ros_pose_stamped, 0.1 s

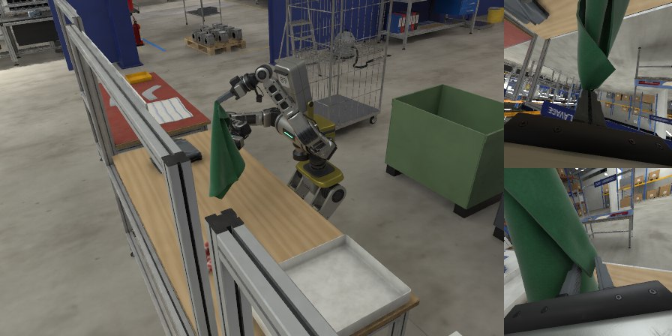R 515 63 1131, 85 50 -16, 51 -86 0, 25. L 509 128 1406, 71 -49 -50, 57 82 0, 3. Base. Camera 1058 1549 1977, -37 -78 -51, -89 46 -6
right_pose: {position: {x: 0.5153, y: 0.0628, z: 1.1307}, orientation: {x: -0.734, y: -0.200, z: -0.626, w: 0.172}}
right_gripper: {position: 0.0254}
left_pose: {position: {x: 0.5090, y: 0.1281, z: 1.4061}, orientation: {x: 0.258, y: 0.827, z: -0.149, w: 0.477}}
left_gripper: {position: 0.0029}
base: {forward: 0.0000, left: 0.0000, turn_left: 0.000}

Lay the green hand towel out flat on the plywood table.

right_pose: {position: {x: 0.5163, y: 0.0629, z: 1.1307}, orientation: {x: -0.734, y: -0.200, z: -0.626, w: 0.172}}
right_gripper: {position: 0.0214}
left_pose: {position: {x: 0.5089, y: 0.1281, z: 1.4063}, orientation: {x: 0.258, y: 0.827, z: -0.149, w: 0.477}}
left_gripper: {position: 0.0030}
base: {forward: -0.0001, left: 0.0000, turn_left: 0.000}
